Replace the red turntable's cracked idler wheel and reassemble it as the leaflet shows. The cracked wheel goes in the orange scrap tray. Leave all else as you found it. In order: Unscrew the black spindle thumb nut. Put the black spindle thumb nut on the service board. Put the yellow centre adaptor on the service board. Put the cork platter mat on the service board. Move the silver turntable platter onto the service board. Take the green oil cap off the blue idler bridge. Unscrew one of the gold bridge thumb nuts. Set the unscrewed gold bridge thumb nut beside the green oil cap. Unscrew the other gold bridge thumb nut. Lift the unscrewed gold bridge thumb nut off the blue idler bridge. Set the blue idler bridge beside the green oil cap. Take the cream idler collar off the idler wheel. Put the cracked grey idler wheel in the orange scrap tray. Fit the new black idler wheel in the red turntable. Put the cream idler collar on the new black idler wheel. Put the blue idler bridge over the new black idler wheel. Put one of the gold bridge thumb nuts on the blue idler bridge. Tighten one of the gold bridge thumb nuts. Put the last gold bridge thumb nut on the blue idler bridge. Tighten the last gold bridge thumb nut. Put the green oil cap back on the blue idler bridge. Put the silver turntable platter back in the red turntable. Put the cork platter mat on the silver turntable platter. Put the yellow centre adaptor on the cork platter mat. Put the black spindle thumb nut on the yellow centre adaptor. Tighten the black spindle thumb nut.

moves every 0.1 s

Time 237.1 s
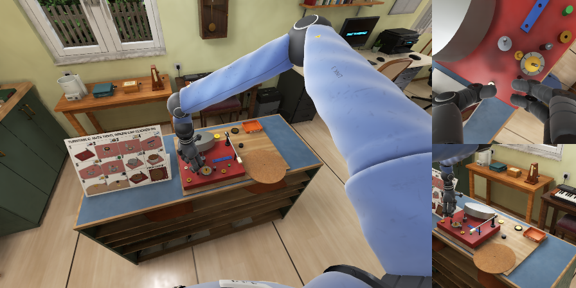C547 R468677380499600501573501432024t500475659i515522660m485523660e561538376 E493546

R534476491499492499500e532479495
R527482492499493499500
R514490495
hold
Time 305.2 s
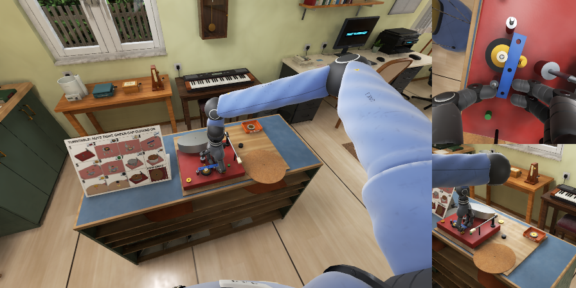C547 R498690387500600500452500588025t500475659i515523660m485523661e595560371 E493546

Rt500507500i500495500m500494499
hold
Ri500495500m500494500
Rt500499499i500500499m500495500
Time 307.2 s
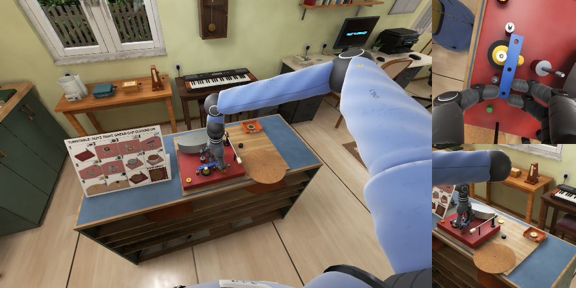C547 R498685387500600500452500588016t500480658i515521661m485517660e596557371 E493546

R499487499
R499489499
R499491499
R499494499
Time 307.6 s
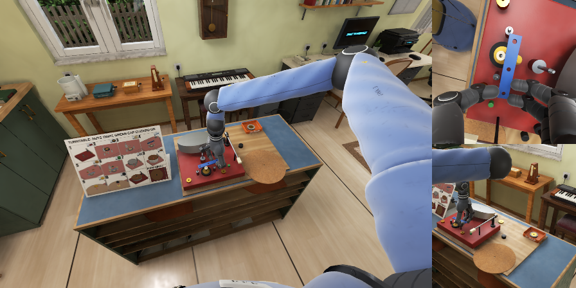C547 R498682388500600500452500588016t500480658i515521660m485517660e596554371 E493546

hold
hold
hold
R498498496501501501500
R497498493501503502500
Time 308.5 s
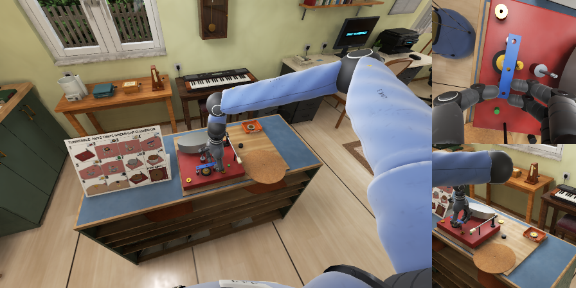C547 R496682383495600502460496591016t500480658i515521660m485517660e600556370 E493546

R496503493
R497503494
hold
hold
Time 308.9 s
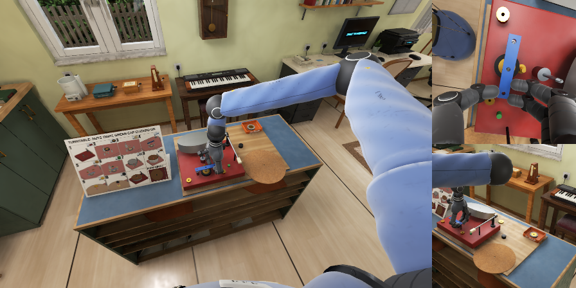C547 R495683381494600502461495592016t500480658i515521660m485517660e600558370 E493546

hold
R499499499
R499500499500501500500
R499501499
R499501499
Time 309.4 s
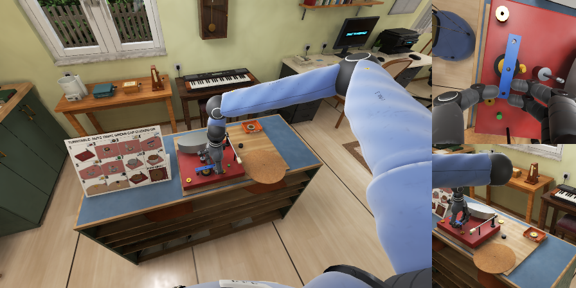C547 R495684381494600502461496592016t500480658i515521660m485517660e600558370 E493546

R499501499m500496498
R499501499
R499502499
R499502499
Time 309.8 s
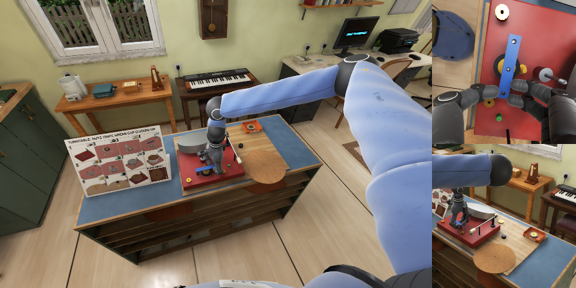C547 R495685382494600502461496592016t500480658i515521660m485516659e600559370 E493546

R499502499
R499502499e500500500
R500502498
R500501499
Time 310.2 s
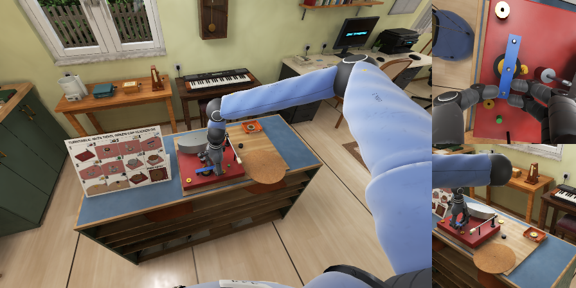C547 R495687381494600502461496592016t500480658i515521660m485516659e599560370 E493546

R499501499
R499500499
R499500499
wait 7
Rt500503499
Rt500502499i500498499m500499499
Rt500499500i500501500m500501500
Rt500498500i500502500m500502500
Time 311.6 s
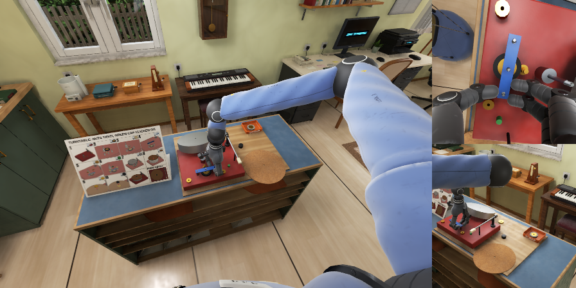C547 R495687382494600502461496592017t500479658i515521660m485517659e599560370 E493546

Rt500497500i500503500m500503500
Rt500496500i500504500m500504500
Rt500495500i500505500m500507500
Rt500496500i500503500m500506501
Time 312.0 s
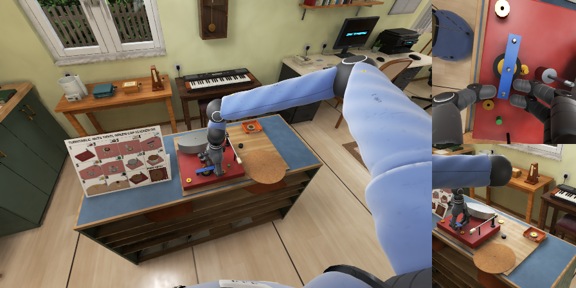C547 R495687382494600502461496592028t500474658i515526660m485523659e599560370 E493546

R499498498m500505501
hold
hold
R499493499
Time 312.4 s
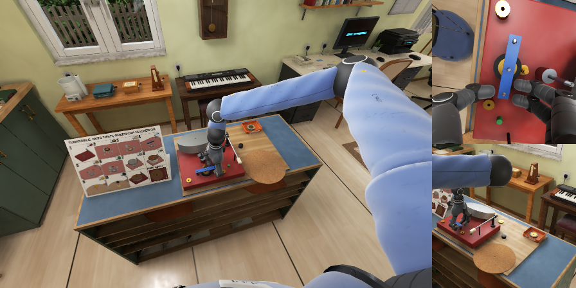C547 R495687381494600502461496592031t500472658i515526660m485526660e599560370 E493546

R499483499
R499477499501491499500
R499478499501478499500
R494486496501467498500e494483503
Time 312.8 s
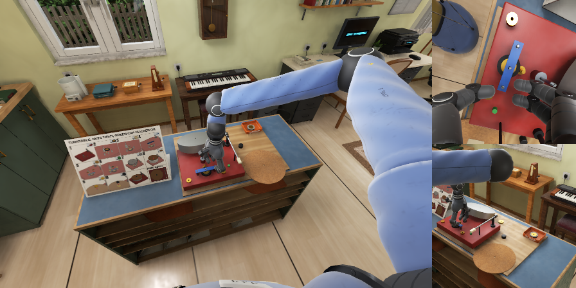C547 R495679381494600502443495582031t500472658i515526660m485526660e600555370 E493546

R488492494501460498500e484483505
R482496491502456498500
R481499489502456498500
R480498489502456498500e476489506
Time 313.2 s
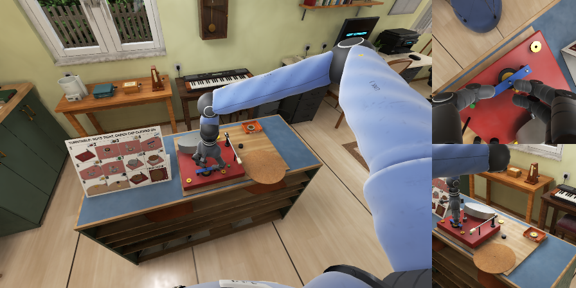C547 R488679378496600502405495532031t500472658i515526660m485526660e592550372 E493546

R480498489501457498500
R480498489501457498500
R479499488501457498500e474491504
R480499489501457498500e473489504
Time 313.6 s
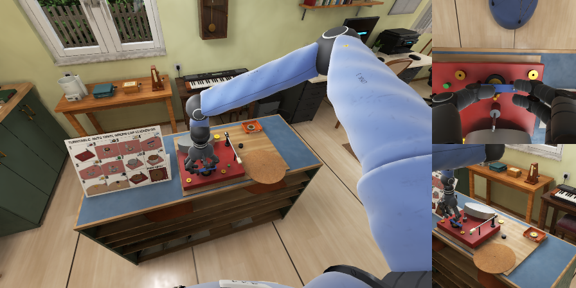C547 R480677374497600502405498470031t500472658i515526660m485526660e580543374 E493546

R480498489500457498500e473488503
R479497489500456499500e475488503
R480501488500456499500e474493502
R480499490501457499500e472488501
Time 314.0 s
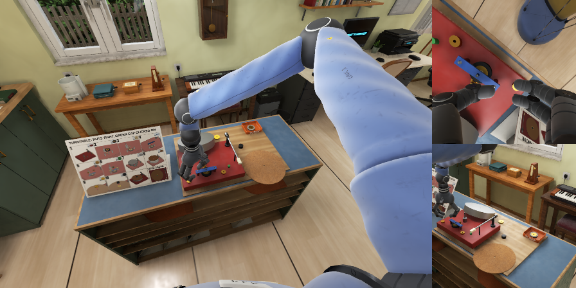C547 R472678369498600501442499419031t500472658i515526660m485526660e568539376 E493546

R481502489501457499500
R483503490500456499500
R486506492500456498500
R489508494500460499500e477495499
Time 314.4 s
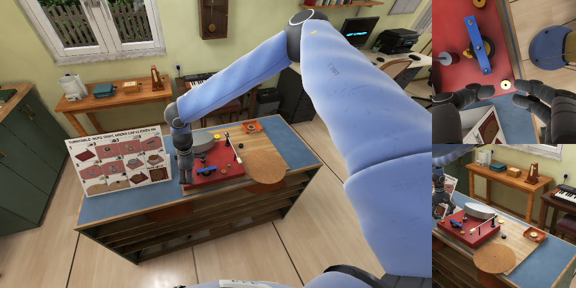C547 R466680366500600500494500400031t500472658i515526660m485526660e557535376 E493546

R492509495500466499500e482494499
R496506497500478500500
R498502498500490500500
hold
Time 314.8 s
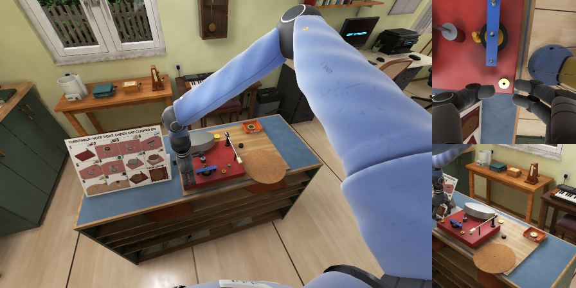C547 R464682365500600500529500404031t500472658i515526660m485526660e552533376 E493546

hold
R499509500
R498519500
R499522500
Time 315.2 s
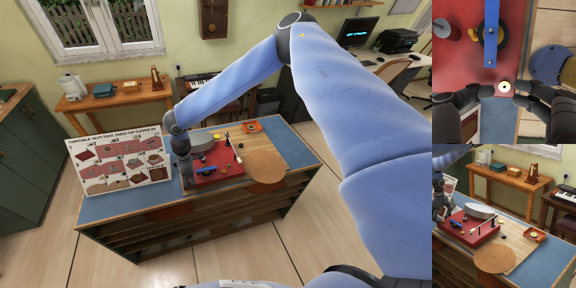C547 R464688366500600500528500404031t500472658i515526660m485526660e551536376 E493546

R499516500
R499509499
R499502498
hold
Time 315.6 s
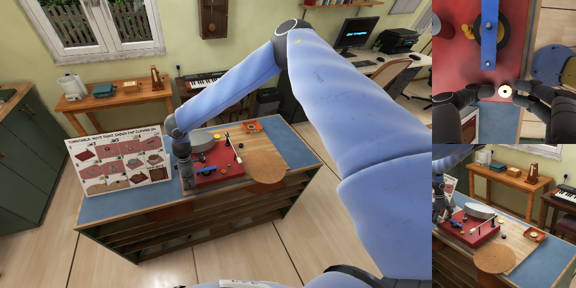C547 R464691366500600500528500404031t500472658i515526660m485526660e550540376 E493546

hold
Rt500506500i500496500m500496500
Ri500495500m500495500
Rt500505500i500495500m500495500
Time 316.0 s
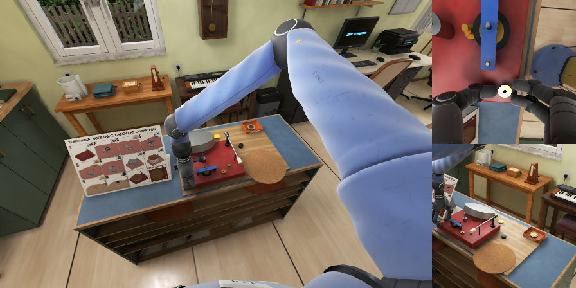C547 R464691366500600500528500404024t500477659i515524660m485524660e550540377 E493546

Rt500503500i500495500m500495500
Ri500495500m500495500
Rt500502500i500495500m500495500
Rt500503500i500495500m500495500
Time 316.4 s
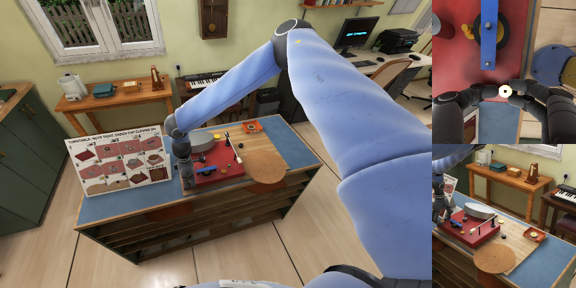C547 R464691366500600500528500404016t500479659i515518661m485517660e550540376 E493546

Rt500499500i500499500m500499500
R499500499t500501499i500499499m500499499
Rt500503498i500497498m500498499
Rt500505497m500497498
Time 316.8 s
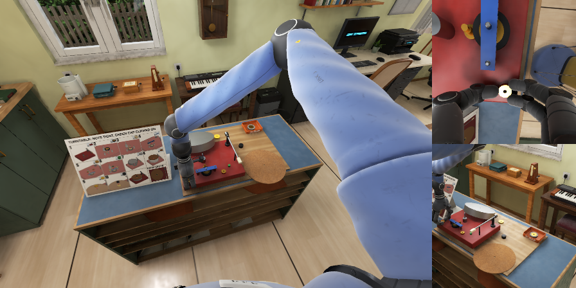C547 R464691366500600500528500404014t500480658i515517660m485516660e550540377 E493546

Rt500504498
R499500499t500505498i500495498m500496498
hold
hold
Rm500497499
hold
R499500499
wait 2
R499496499
R500492499
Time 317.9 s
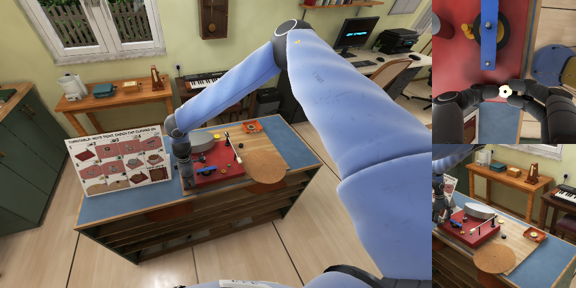C547 R464692366500600500528500404013t500480658i515517660m485516659e550540377 E493546

R500485499500496500500
R500478500500490500500
R502476501500477500500
R504479501500465499500e500472496
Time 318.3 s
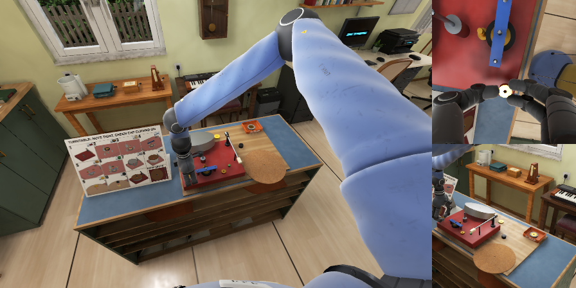C547 R464684366500600500544501410013t500480658i515517660m485516660e552533376 E493546

R505484503499460499500e497472495
R506487504499458499500e498476495
R507492504500458500500e499480495
R507495504500458500500
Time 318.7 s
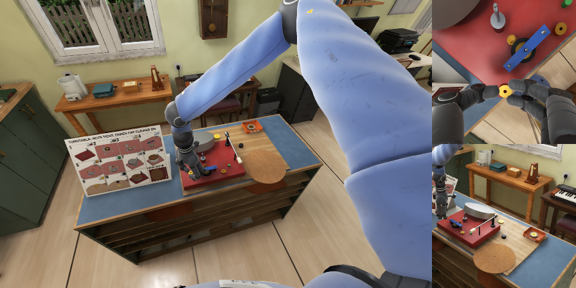C547 R467679368500600500587500451013t500480658i515517660m485516660e550522373 E493546

R509497505500458500500
R509498505499458500500
R509499505500458500500e496486496
R509499505500458500500e492484495
